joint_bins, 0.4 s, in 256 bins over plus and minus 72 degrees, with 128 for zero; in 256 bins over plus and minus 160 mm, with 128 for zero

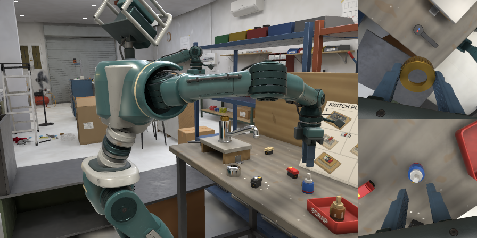R joints 108 67 -121 89 -83 76 -125, 463 -433 909, 0 -1 -100, -59 -81 1, 30. L joints 102 48 -82 90 99 -107 -24, 487 258 1086, 0 0 -100, -93 -37 0, 49. Torso joints 380. Base. Camera -336 -986 1232, 49 85 -19, 87 -50 -3

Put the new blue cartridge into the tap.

121 125 129 122 129 123 178 69 128 128 128 128 128 128 128 90 128 128 128 128
